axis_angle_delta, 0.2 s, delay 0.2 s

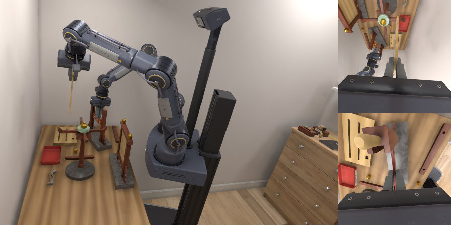R 507 -157 164, 6 6 -100, -75 -66 -9, 6. L 525 210 502, 21 -46 -86, 93 36 3, 5. Base. Camera 169 1124 817, -6 -92 -39, -98 -2 20

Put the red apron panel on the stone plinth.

right position: 0.0 -0.1 -4.6; rotation: 0.67 -0.73 -0.09 4.7; gripper: 0.7
left position: 0.0 0.0 0.0; gripper: 0.0
base: 0.0 0.0 0.0
